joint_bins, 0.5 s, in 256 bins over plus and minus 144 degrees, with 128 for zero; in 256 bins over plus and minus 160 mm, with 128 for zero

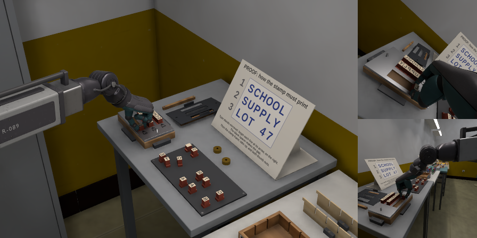R joints -24 83 48 -14 -48 24, 637 241 49, -1 1 -100, 100 10 0, 0, tips 15 35 121, 16 61 122, 7 33 70, -8 29 64, -17 31 57. Torso joints 693. Base. Camera 237 -1026 963, 32 76 -56, 91 -41 -4

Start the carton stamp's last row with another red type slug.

128 128 127 128 128 128 8 127 119 130 126 137 131 128 128 128 128 127 129 128 128 127 128 128 128 128
